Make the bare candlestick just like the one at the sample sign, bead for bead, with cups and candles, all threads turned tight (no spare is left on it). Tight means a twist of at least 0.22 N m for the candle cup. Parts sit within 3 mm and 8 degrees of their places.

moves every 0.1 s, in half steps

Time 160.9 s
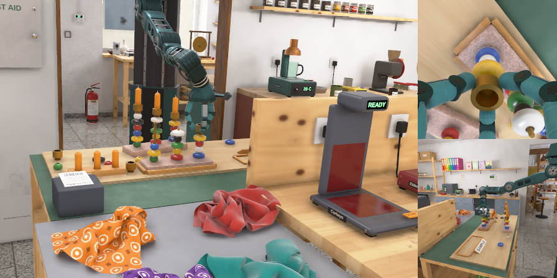C515 R500594638500600500428500431030t500476653i520512653m480512653e464527686

Rt500512495i486492493m516491492
R500500500500518500500t500509497i489494495m512493495
R500500500500540500500t500507497i491495496m510494495
R500498500500568500500t500508497m511494495
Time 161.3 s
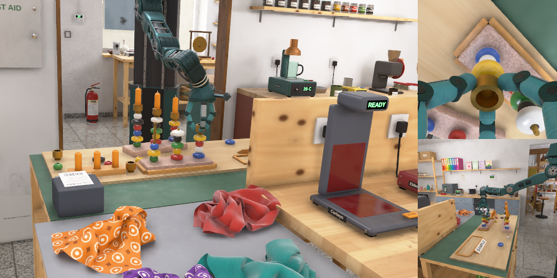C515 R500594638500600500422500437028t500477652i519511652m481511652e462533689

R500500500500592500500i490495496
R499500502500606500500t500508497i491495496
R499500502500612500500i489494495m512493494
R500500500500614500500t500510496i488493494m513492494
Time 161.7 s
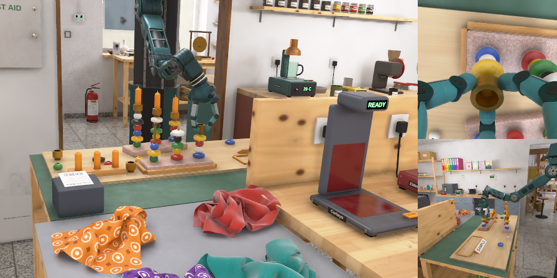C515 R499594638500600501400500509028t500477652i519511652m481511652e459550699

R500498500499614502500i487493494
R500498500497600500500t500505498i494497497m507496497
R500498500498578499500t500499500i501500500m499500500
R500498500498548499500
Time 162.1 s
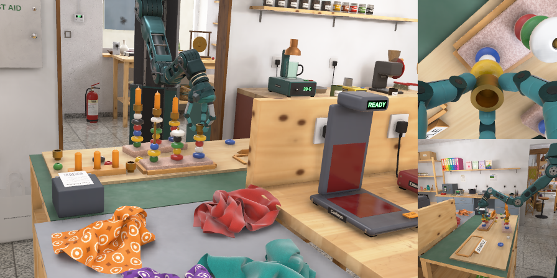C515 R499594638501600500430500572030t500477652i520511652m480512653e461557707

R500500500500522500500t500498500i501501500m499501500
R502500501502490501500t500498500i502501500m499501500
R502500501502462501500t500497500i503501500m498501500
R499502502499434502500t500498500
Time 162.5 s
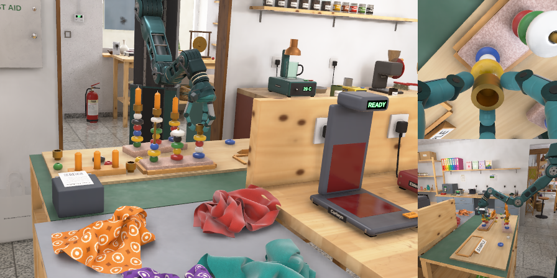C515 R500594638500600500429500570035t500474653i522513652m478513653e461557707

R499502502500408500500
R498500499500390500500
R500498497501386498500
R500498497501386498500
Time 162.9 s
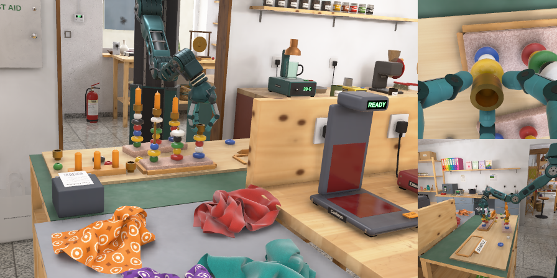C515 R499594638499600500400499504037t500473653i523513652m477513653e459550699

R501498498501386498500t500501500m501499500
R500500500500400500500t500505500i496498500m505497500
R500498500500422500500t500505500
R502498501500452500500t500505500i496498500m505497499
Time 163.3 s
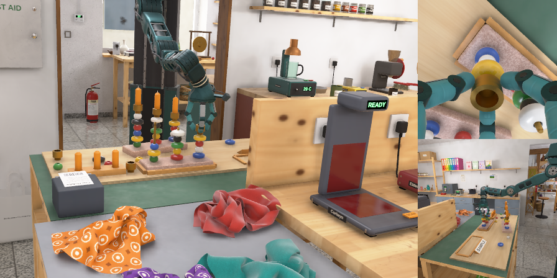C515 R500594638500600500422500438032t500476653i521512653m479512653e463532689

R500498500501480498500t500499500i498499500m501499499
R498500499500510500500t500505498i495497498m508496497
R498500499500536500500t500509496i489494495m513493494
R500502500500564500500t500513495i486492493m516491492
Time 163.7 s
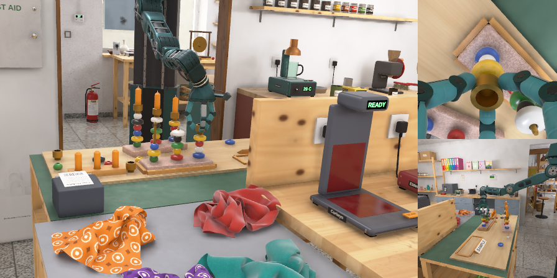C515 R500594638500600500420500440029t500477653i520511652m480511653e463533689

R500500500500590500500t500512495
R499500502500606500500t500508497i491495496m511493495
R499500502500612500500t500509496i490494495m513492494
R500500500500614500500t500511495i488493494m514492493
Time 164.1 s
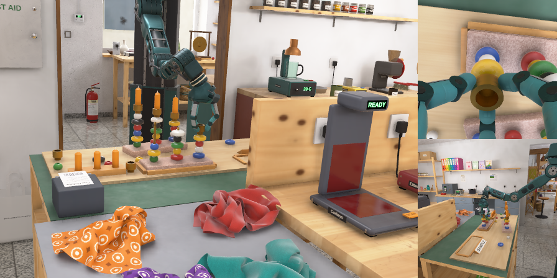C515 R499594638500600501400500507028t500477652i519511652m481511653e459550699

R500500500500616500500m515491493
R502500501498602499500t500506498i494496497m508495497
R502498501498580499500t500499500i500500501m501500500
R500498500499552502500i501500500m499500500
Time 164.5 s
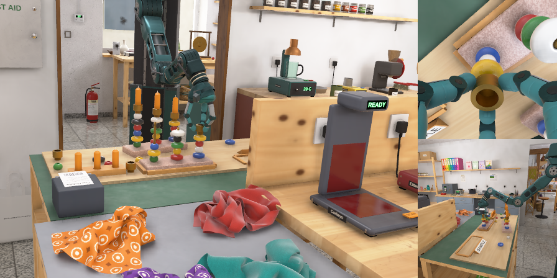C515 R500594638501600500426500567029t500477652i520511652m480511653e460557707

R500500500499524502500t500498500i501501500m499501500
R502502501500494500500t500498500i502501499m499501499
R500502500500466500500t500497500i502501499m498501499
R499500502502436501500i502501500
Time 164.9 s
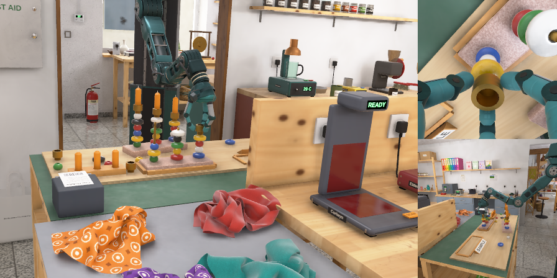C515 R500594638500600500430500571035t500474653i522513652m478513653e461557707

R499500502502408501500m498501500
R498500499500392500500
R500500497501386498500
R500500497501384498500
